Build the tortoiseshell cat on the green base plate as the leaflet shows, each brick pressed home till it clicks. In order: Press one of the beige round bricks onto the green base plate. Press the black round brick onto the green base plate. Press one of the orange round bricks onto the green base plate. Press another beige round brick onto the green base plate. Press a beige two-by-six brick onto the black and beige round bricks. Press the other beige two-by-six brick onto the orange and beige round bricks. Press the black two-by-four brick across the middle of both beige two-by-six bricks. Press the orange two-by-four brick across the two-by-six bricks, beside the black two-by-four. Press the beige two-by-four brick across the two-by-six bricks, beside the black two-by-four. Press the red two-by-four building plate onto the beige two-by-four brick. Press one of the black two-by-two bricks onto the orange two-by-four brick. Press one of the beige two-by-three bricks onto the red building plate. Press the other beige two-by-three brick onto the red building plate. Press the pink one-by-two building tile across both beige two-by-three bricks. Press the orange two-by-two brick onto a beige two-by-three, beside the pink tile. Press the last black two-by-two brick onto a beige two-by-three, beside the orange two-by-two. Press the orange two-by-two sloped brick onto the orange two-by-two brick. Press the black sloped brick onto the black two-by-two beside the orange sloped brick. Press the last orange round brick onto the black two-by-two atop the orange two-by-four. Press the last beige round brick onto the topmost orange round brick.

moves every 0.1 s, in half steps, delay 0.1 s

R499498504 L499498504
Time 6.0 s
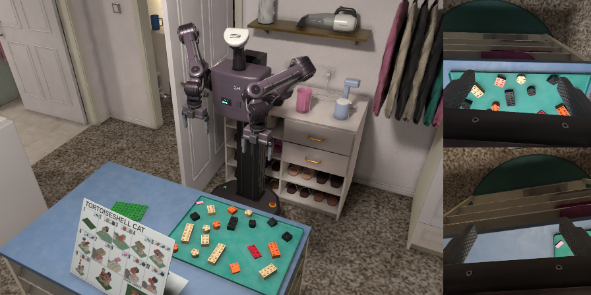C534 R465737634500600500585500448110e458645716 L532736578500600500585500447110e585661632

R499494504 L499492504
R499480504e500484494 L499478504e494482498
R499464504e500466494 L501464504e495466496
R499458504e500460494 L501458504e495460495
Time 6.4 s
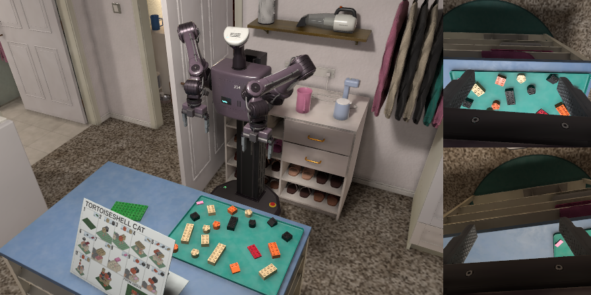C534 R465732634500600500585500448110e458641716 L532731578500600500585500447110e585657633

R501464504e500464492 L499464504e495464495
R499478502e498476491 L499476502e495476495
L499492502
hold
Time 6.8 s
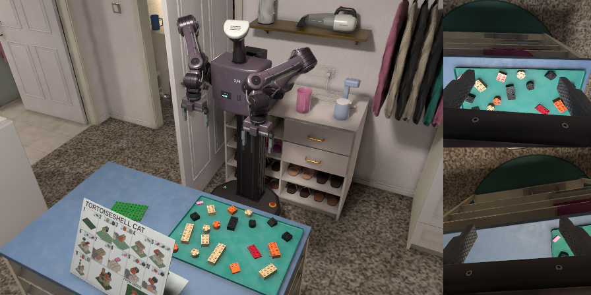C534 R465727634500600500585500448110e458635716 L532726578500600500585500447110e585651632

hold
R501496504
hold
B500500501
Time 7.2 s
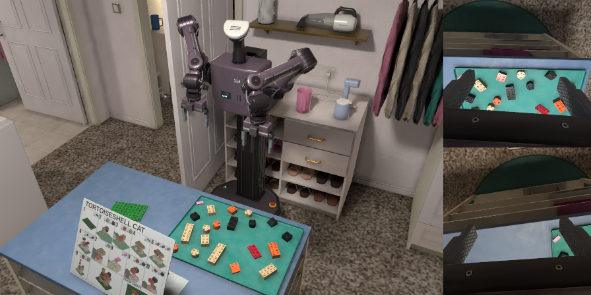C534 R465727634500600500585500448110e458635716 L532726578500600500585500447110e585651632

B501500506
B503499513
B505499520
B507499526
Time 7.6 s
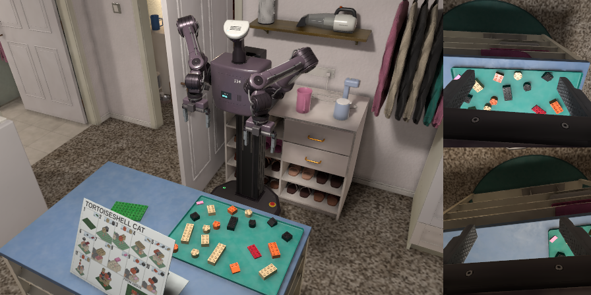C534 R467727631500600500587500451110e457636712 L536726577500600500587500451110e587652634

B509499533
B510498540
B511498546
B512498551
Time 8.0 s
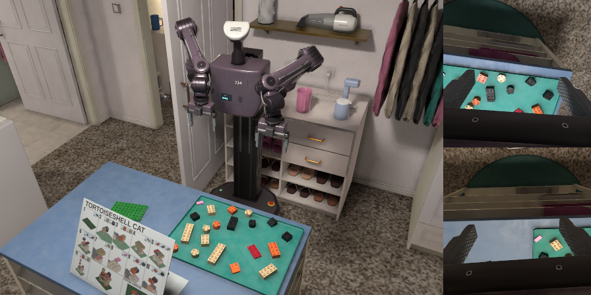C534 R475727623500600500592500460110e457636704 L549726576500600500591500460110e593652636

B514499556
B515498561
B516498566
B517498570
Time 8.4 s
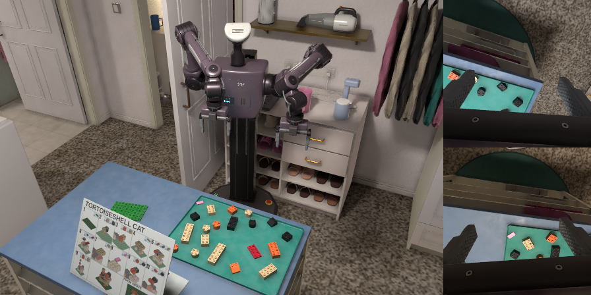C534 R490727610500600500597500477110e458635687 L572726577500600500597500477110e604651644

B518498573
B519498576
B520498578
B520498580
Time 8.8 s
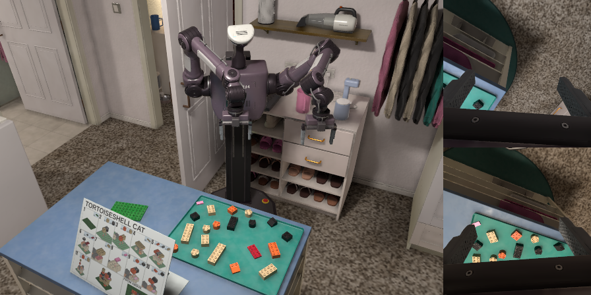C534 R513727598500600500600500500110e463635666 L600726585500600500600500500110e615652657

B520497581
B520497582
B522497584
B523496584
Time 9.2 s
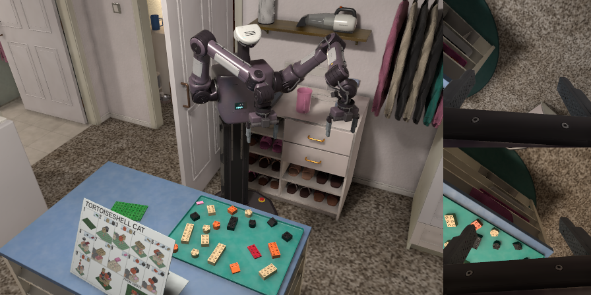C534 R546726595499600499596501528110e478636640 L633725606499600499596501528110e626651677

B523494584
B522494582
B520497577
B517500573
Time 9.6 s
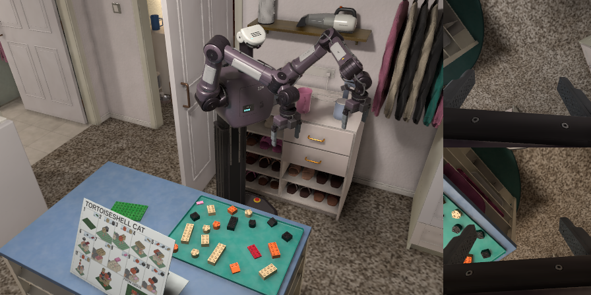C534 R566727589500600501588500548110e491636624 L648726619500600500588500548110e627651687

B515502570
B514502565
B513501560
R493504488 B513499556
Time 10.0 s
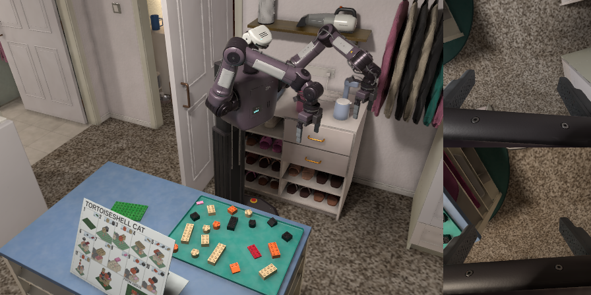C534 R594727599499600500574501567110e513636611 L667726647499600499574501567110e629651708

B512498551
B511498546
B510498539
B508499532
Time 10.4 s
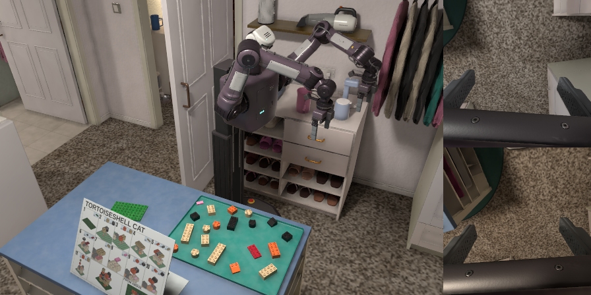C534 R606727603500600500565500576110e524636607 L672726661500600500565500576110e628651716

B506499526
B505500519
B503500512
B501500505
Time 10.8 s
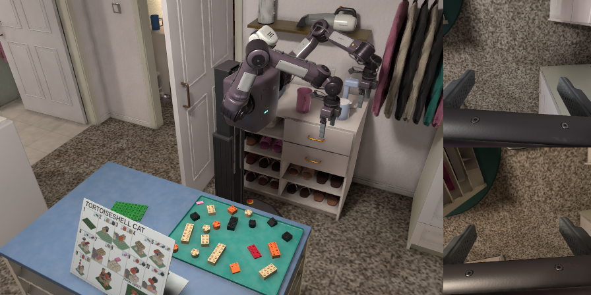C534 R614727608500600500558500581110e533636605 L675726671500600499559501581110e626651723

hold
hold
hold
hold
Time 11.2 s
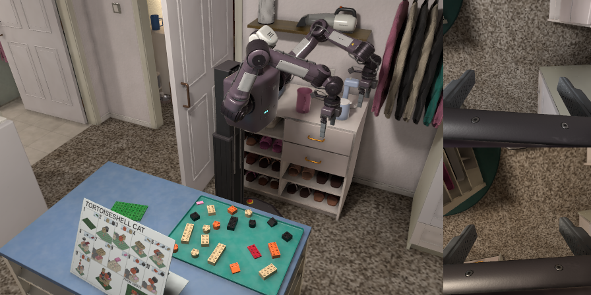C534 R614727608500600500558500581110e533636605 L675726671500600499559501581110e626651723

R501504496 L502504494
R501504498502500501500
R499506502504502499500
R500510506508506500500
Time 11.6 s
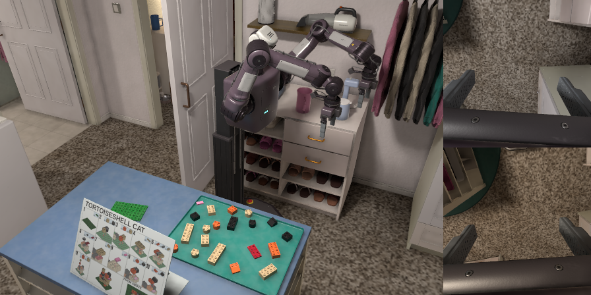C534 R614727609500600501559499581110e533636604 L675726671500600500559500581110e626651723

R502514509512508501500 L501500496
R502516513515510500500
R501518517518512501500
R501518519522514502500
